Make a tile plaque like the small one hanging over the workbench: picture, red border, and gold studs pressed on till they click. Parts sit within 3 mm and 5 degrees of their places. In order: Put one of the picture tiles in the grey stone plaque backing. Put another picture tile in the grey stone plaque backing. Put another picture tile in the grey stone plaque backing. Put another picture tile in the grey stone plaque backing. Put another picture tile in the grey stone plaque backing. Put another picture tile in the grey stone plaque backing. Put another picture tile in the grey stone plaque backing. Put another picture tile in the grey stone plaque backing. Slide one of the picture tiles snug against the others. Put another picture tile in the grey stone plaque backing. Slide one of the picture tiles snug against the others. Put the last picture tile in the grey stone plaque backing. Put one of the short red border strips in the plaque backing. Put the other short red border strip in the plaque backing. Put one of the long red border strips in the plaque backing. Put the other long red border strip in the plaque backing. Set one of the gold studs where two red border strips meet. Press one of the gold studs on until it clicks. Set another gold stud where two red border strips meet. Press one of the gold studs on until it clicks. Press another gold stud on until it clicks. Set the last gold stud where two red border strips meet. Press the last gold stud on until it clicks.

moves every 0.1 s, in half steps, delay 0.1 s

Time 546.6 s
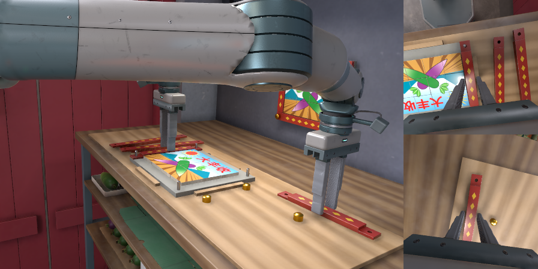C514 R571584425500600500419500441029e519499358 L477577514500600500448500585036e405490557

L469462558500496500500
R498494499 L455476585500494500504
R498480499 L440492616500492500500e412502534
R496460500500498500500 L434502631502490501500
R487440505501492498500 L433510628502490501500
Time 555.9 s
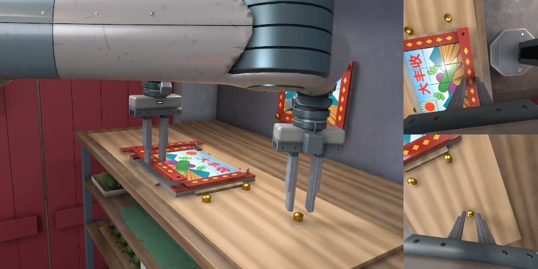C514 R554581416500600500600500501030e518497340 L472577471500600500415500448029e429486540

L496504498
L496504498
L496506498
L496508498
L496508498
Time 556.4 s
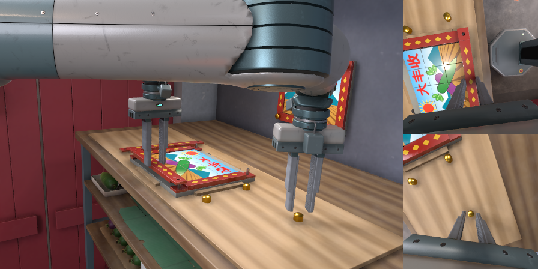C514 R554581416500600500600500501030e518497340 L472579471500600500415500448029e429487540

L496508498
L496508500
L496506500
hold
hold
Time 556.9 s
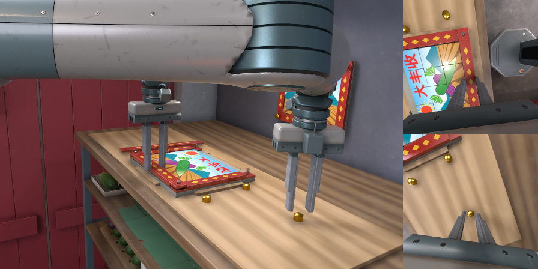C514 R554581416500600500600500501030e518497340 L472581471500600500415500448029e429489540

hold
L498500499500500500510
L498500499500500500507
hold
L497498501
hold
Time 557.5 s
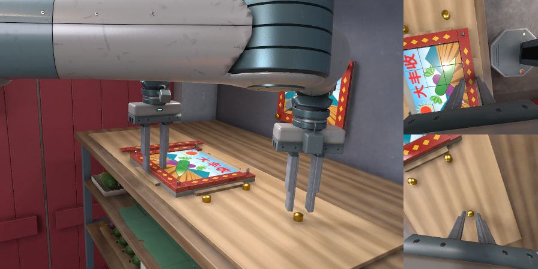C514 R554581416500600500600500501030e518497340 L472581471500600500415500448036e429489540

hold
L497492501
L497480501
L497466507500496500500
L497456518500488500500
L497458542500472500500
L497470575500452500500e449480537
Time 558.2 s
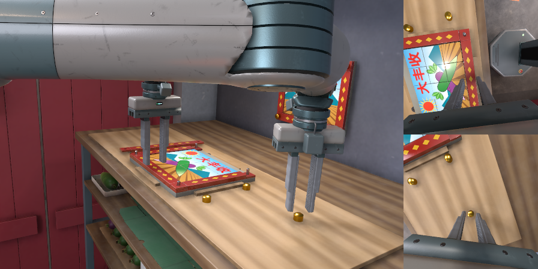C514 R554581416500600500600500501030e518497340 L472575473500600500417500444036e426485542

L496484607500432500504
L495492630500416500500
L494496643500408500500
L494498647500404500500e416502549
L494502647500404500500
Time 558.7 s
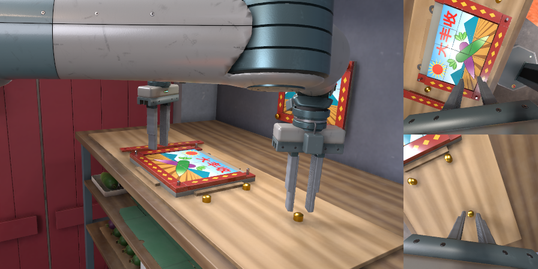C514 R554581416500600500600500501030e518498340 L472572498500600500462500408040e408484555

L496504648500404500500
L495510641502408501500
L496514628502416501500
L496520602503432499500
L496526572503452499500e483514508
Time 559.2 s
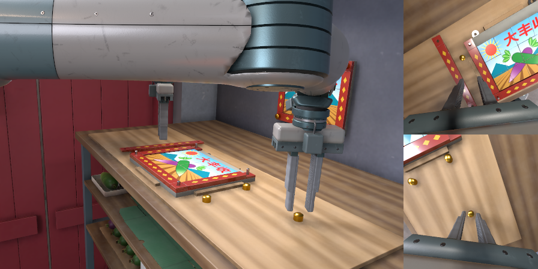C514 R554581416500600500600500501030e518498340 L471575530500600499531499405040e394487562

L497530542503472499500
L499530519
L498524504
L498514499
L499504497500500500500
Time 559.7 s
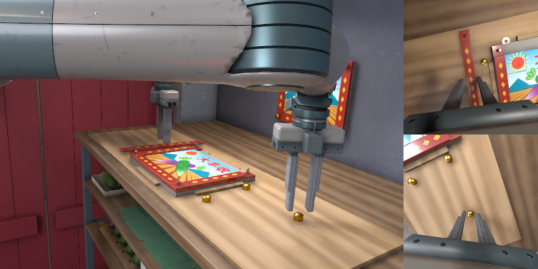C514 R554581416500600500600500501030e518498340 L471581537500600500547500412040e393490562

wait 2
L498498499
L498502499
L499506497
L499512497
L501514498
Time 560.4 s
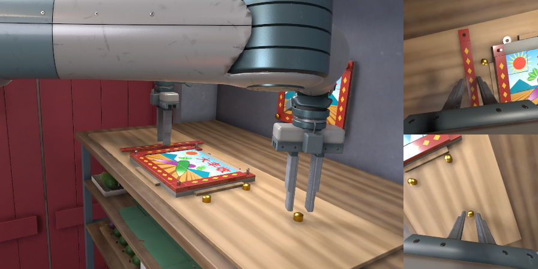C514 R554581416500600500600500501030e518498340 L471582537500600500547500412040e393491562

L498512499
L498506499
L498502499500500500460
hold
hold
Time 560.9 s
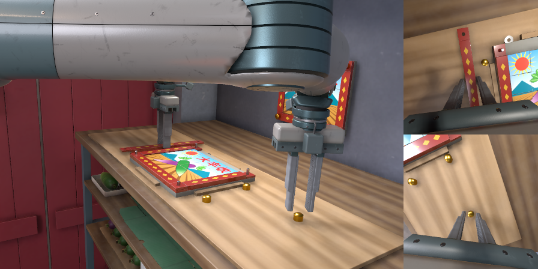C514 R554581416500600500600500501030e518498340 L471584537500600500547500412029e394492562

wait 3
L498488499
L498472499
L502450494500494500500
L513432486501486498500
L530434471501470498500e531462483
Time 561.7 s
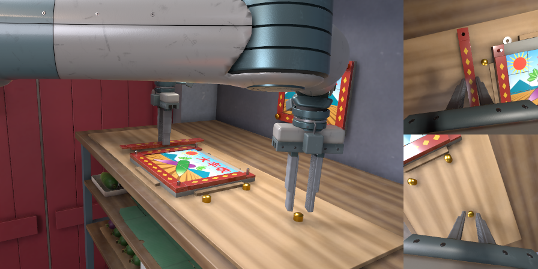C514 R554581416500600500600500501030e518498340 L471581537499600500548500412029e393490562

L550452454500448500500
L571474439500428500500
L588488425500412500500
L596494417501402498500e611494438
L598496413501398498500e612494430
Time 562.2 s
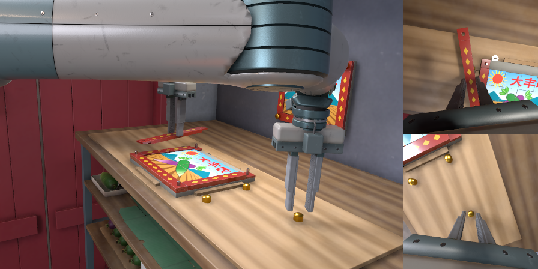C514 R554581416500600500600500501030e518498340 L486572525499600500584501447029e411484553

L598498413501396498500e608498424
L599502414499396497500e607502417
L595506419499400497500e599508416
L586508426499410497500e589512418
L569508440501428498500e572514428
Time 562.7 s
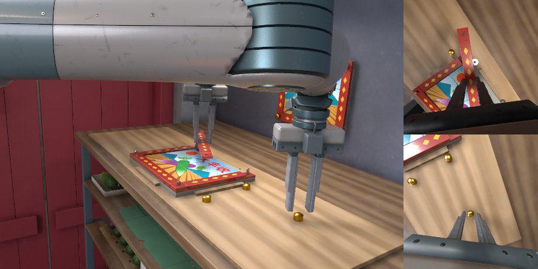C514 R554581416500600500600500501030e518498340 L506573508499600500599501516029e430483539

L548508458501448498500
L527504477501468498500
hold
L501498498
hold
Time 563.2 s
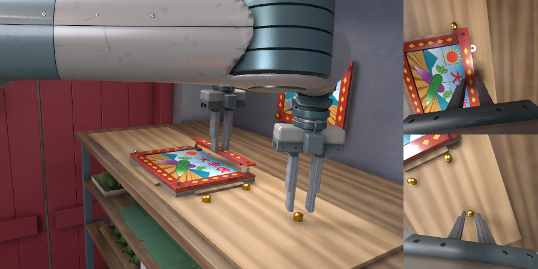C514 R554581416500600500600500501030e518498340 L517574499500600500585500552029e440485528

hold
L496502498
L496508498
L496510500
L496508500
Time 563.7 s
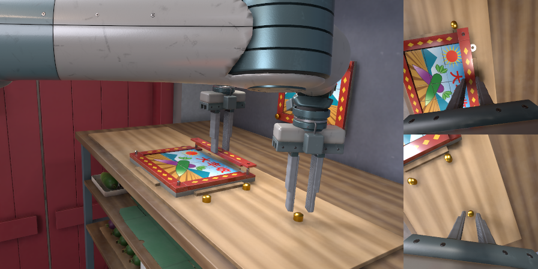C514 R554581416500600500600500501030e518498340 L517576498500600500585500552029e440486528

L497506501
L497506501
L497504501
L497504501
L497504501
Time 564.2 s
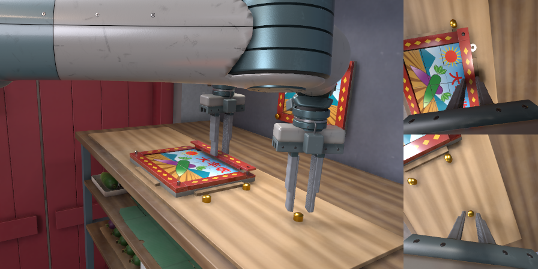C514 R554581416500600500600500501030e518498340 L517578498500600500585500552029e440487528

L497506501
L497508501
L497508501
L498508499
L498506499
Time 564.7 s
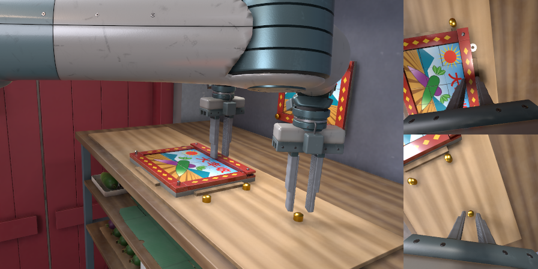C514 R554581416500600500600500501030e518498340 L517580499500600500585500552029e440488528

hold
hold
hold
R497510501 L497498501498500499510
R497522501 L497498501500500500507
R498526499
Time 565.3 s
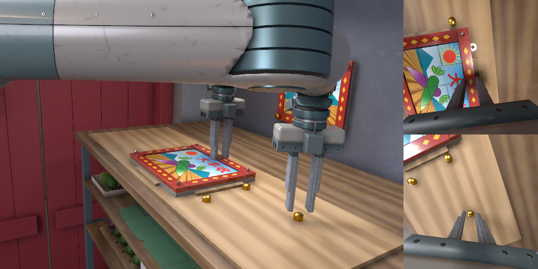C514 R554582416500600500600500501030e518499340 L517581499500600500585500552039e440489528

R500520500 L498496499
R500510500 L498486499
R497504501500500500470 L495474502
L486460512498506499500
L474454526498512499500e477476523
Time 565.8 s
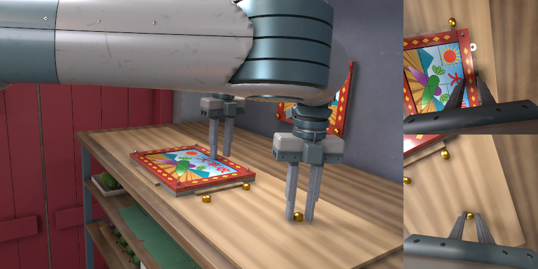C514 R555586416500600500600500501019e518500341 L517578499500600500585500552036e439487529

L454462552500524500500e458478543
R496494500 L433476576500534500492e437484562
R497478501 L411492601500544500500e416494580
R497456503 L400500614500552500500
R492432514 L400504612500552500500
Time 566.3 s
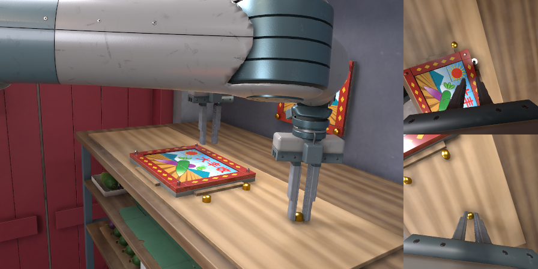C514 R554585416500600500600500501019e518500341 L507573511500600500594500535028e428483539

R485422531 L410510601500546500500
R474436561 L434520574499534502500
R464460589 L455530550501522503500
R455482618e503488606 L476534525501512503500e492518508
R448494634 L492532509e504514500
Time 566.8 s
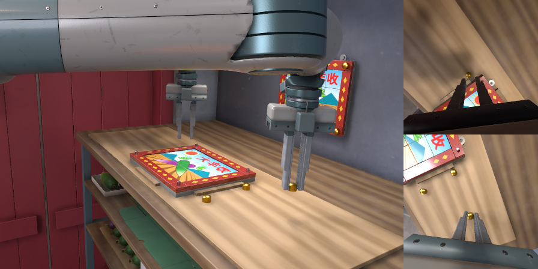C514 R551571426500600500600500501019e518494347 L489576531500600500600500503028e410486554

R444502643 L497522501
R441508644
R443514634
R450518618
R463518587
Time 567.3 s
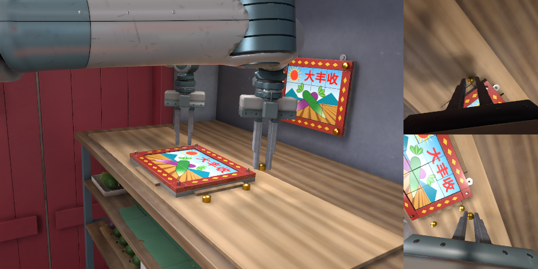C514 R538573460499600499600501501019e516495381 L488581533500600500600500501028e410488554

R477514555
R489508526
hold
hold
hold
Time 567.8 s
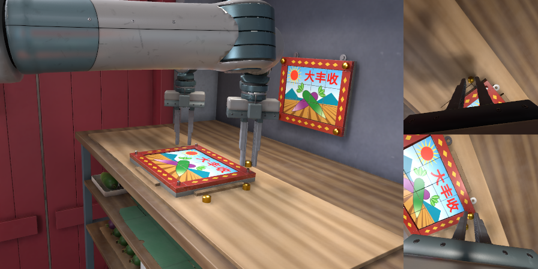C514 R534576470500600500600500501019e514496388 L488581533500600500600500501028e410488554

R498498499
hold
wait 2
L500496496
hold
hold
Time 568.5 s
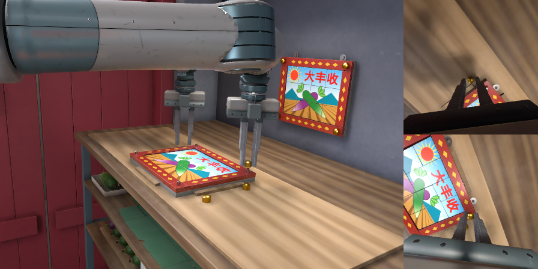C514 R534576470500600500600500501019e514496388 L488581533500600500600500501028e410488554

hold
R500500496
R500504494
hold
R500504496
R499502497
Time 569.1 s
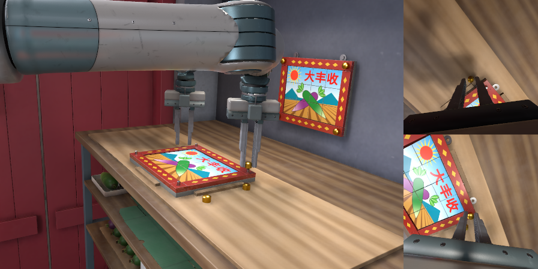C514 R534577470500600500600500501019e514497387 L488581533500600500600500501028e410487554

R499504497
R499504497
R499504497
R499504497
hold
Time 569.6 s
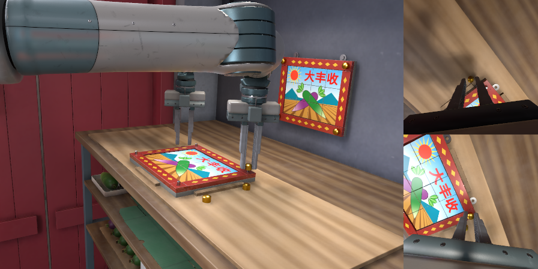C514 R534578470500600500600500501019e514498387 L488581533500600500600500501028e410487554

hold
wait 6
R500500496
R500504496501500498510
R500504496500500500507
R497502497500500500500
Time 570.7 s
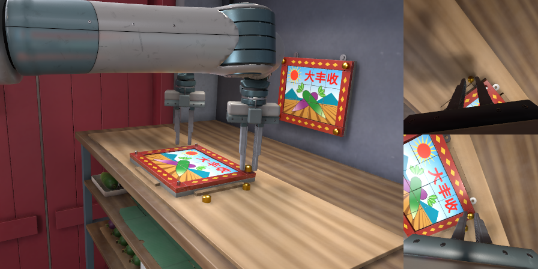C514 R535579469500600500600500501026e514498387 L488581533500600500600500501028e410487554

hold
R496496498
R499486497
R499476497
R499476497
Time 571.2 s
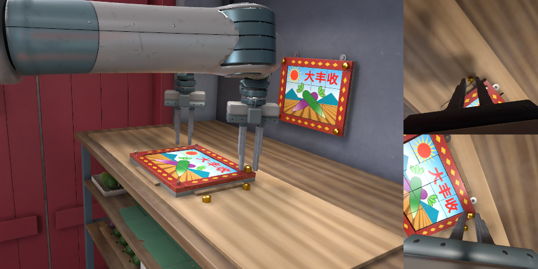C514 R534578469500600500600500501026e514498387 L488581533500600500600500501028e410487554

R499482497
R499490497
R499494497500500500474
R499502497
R499508497
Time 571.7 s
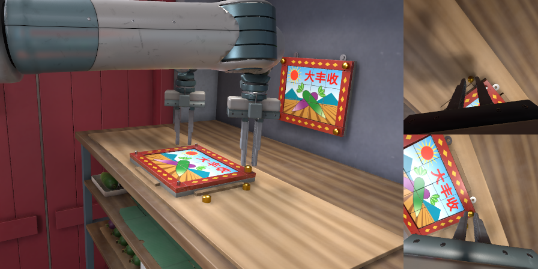C514 R535575469500600500600500501002e514496387 L488581533500600500600500501028e410487554

R498516499
R498520499
R498526499
R499532497
R499532497
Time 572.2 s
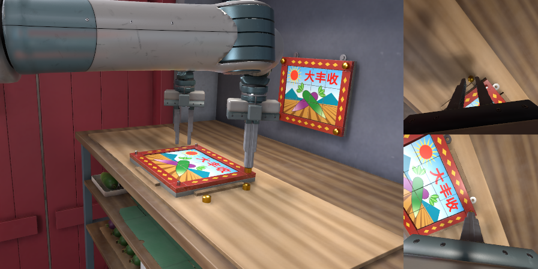C514 R535576469500600500600500501000e514497387 L488580532500600500600500501028e410487554

R499530497
R499518497
R499506497
R498498499
R498494499500500500526
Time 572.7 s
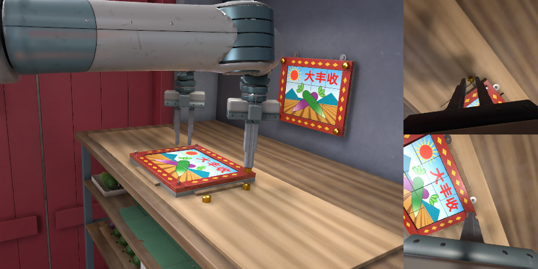C514 R535576469500600500600500501000e514497387 L488581533500600500600500501028e410488554

R498496499
R499500497
R497510497
R497518497
R499516497
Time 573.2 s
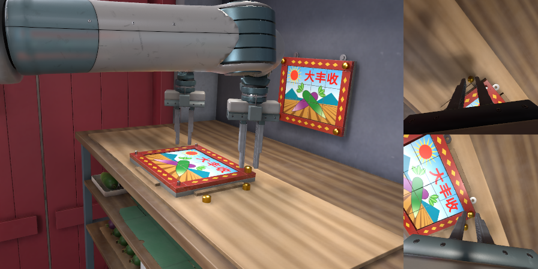C514 R534577469500600500600500501026e514497387 L488580533500600500600500501028e410487554

R499508497
R499502497
R499500497500500500474
hold
hold
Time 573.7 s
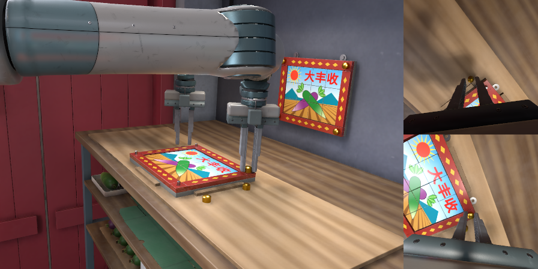C514 R535579469500600500600500501019e514499387 L488581533500600500600500501028e410487554

hold
hold
R499494497
R499492497
R499490497
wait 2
R499490497500500500510
R499490497500500500508
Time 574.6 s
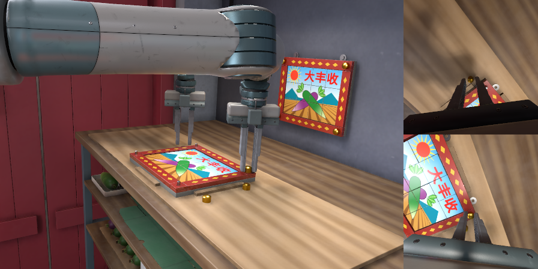C514 R535579469500600500600500501021e514498387 L488581533500600500600500501028e410487554

hold
hold
R498502499
hold
R499496497
